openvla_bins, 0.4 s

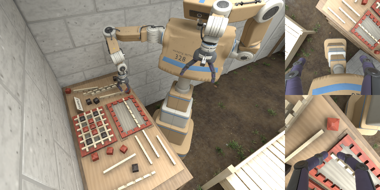R -147 -34 1153, -1 69 73, 95 24 -21, 20, tips 0 -19 146, 0 18 146. L 265 -89 704, -1 68 73, -93 -27 24, 126, tips 0 75 146, 0 -74 147. Base. Camera 1718, 1 -69 -73

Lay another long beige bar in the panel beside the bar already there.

112 96 158 127 168 170 41 128 128 128 128 128 128 128 128 128 128 128 128 255 128 128 128 128 128 128 128 128 128
